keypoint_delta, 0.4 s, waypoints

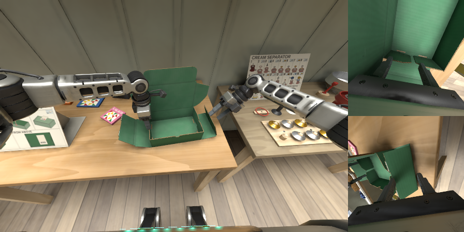R 208 432 389, -59 80 -10, 79 60 14, 58. L -122 426 351, 0 100 3, 17 3 -98, 70. Base. Head -2 48. Camera 509, 0 75 66, 100 0 0

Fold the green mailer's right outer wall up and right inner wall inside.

R425490488512513503509501503 L499512502500497492500502493 B500500500 E500500
